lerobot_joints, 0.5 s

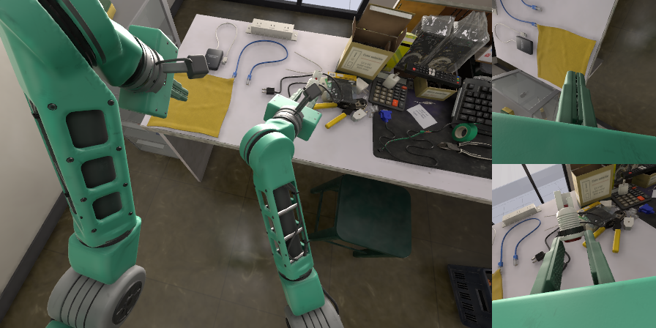R joints -31 11 19 94 106 84 17, 626 -62 146, 90 -30 -33, -31 -95 3, 31. L joints -4 -16 90 68 116 153 -152, 492 199 227, 45 -4 -89, -89 1 -45, 0. Torso joints 111. Base. Camera 254 13 548, 35 8 -93, 23 -97 0
{"right_j1.pos": -31.0, "right_j2.pos": 10.7, "right_j3.pos": 18.8, "right_j4.pos": 93.6, "right_j5.pos": 106.1, "right_j6.pos": 83.6, "right_j7.pos": 16.9, "right_grip.pos": 30, "left_j1.pos": -4.2, "left_j2.pos": -15.8, "left_j3.pos": 90.0, "left_j4.pos": 67.6, "left_j5.pos": 115.6, "left_j6.pos": 153.5, "left_j7.pos": -151.6, "left_grip.pos": 0, "t1.pos": 111.4, "forward.pos": 0.0, "left.pos": 0.0, "turn_left.pos": 0.0}

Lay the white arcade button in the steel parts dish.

{"right_j1.pos": -19.0, "right_j2.pos": 8.8, "right_j3.pos": 25.4, "right_j4.pos": 97.0, "right_j5.pos": 117.4, "right_j6.pos": 101.6, "right_j7.pos": -3.2, "right_grip.pos": 0, "left_j1.pos": -4.1, "left_j2.pos": -15.7, "left_j3.pos": 90.0, "left_j4.pos": 67.5, "left_j5.pos": 115.6, "left_j6.pos": 153.5, "left_j7.pos": -151.6, "left_grip.pos": 0, "t1.pos": 111.4, "forward.pos": 0.0, "left.pos": 0.1, "turn_left.pos": 0.0}
